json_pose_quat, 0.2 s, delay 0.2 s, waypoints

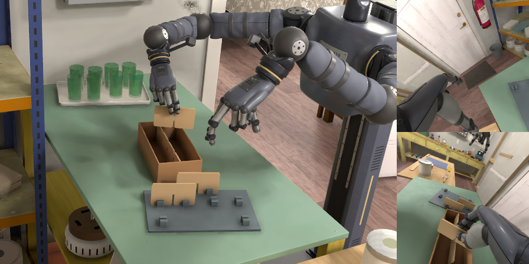R 578 -128 971, -19 18 -96, 45 89 8, 0, tips 15 39 124, 23 54 125, 6 53 125, -10 42 56, -22 42 51. L 707 344 1155, 0 0 -100, -100 0 0, 96, tips 15 12 123, 23 -106 124, 6 -106 125, -10 -40 67, -22 -39 60. Base. Camera 1432 1296 1771, -49 -74 -46, -85 51 9
{"right": {"position": [0.578, -0.128, 0.971], "rotation": [0.113, -0.226, -0.965, -0.069], "gripper": 0.000, "thumb": [0.015, 0.039, 0.124], "index": [0.023, 0.054, 0.125], "middle": [0.006, 0.053, 0.125], "ring": [-0.010, 0.042, 0.056], "little": [-0.022, 0.042, 0.051]}, "left": {"position": [0.707, 0.344, 1.155], "rotation": [0.001, 0.708, -0.707, 0.000], "gripper": 0.096, "thumb": [0.015, 0.012, 0.123], "index": [0.023, -0.106, 0.124], "middle": [0.006, -0.106, 0.125], "ring": [-0.010, -0.040, 0.067], "little": [-0.022, -0.039, 0.060]}, "base": [0.000, 0.000, 0.000]}

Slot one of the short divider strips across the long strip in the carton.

{"right": {"position": [0.580, -0.178, 0.956], "rotation": [0.119, -0.122, -0.984, -0.052], "thumb": [0.017, 0.056, 0.117], "index": [0.022, 0.047, 0.123], "middle": [0.005, 0.045, 0.121], "ring": [-0.010, 0.041, 0.057], "little": [-0.021, 0.040, 0.052]}, "left": {"position": [0.707, 0.344, 1.154], "ring": [-0.010, -0.040, 0.066], "little": [-0.021, -0.039, 0.060]}, "base": [0.000, 0.000, 0.001]}
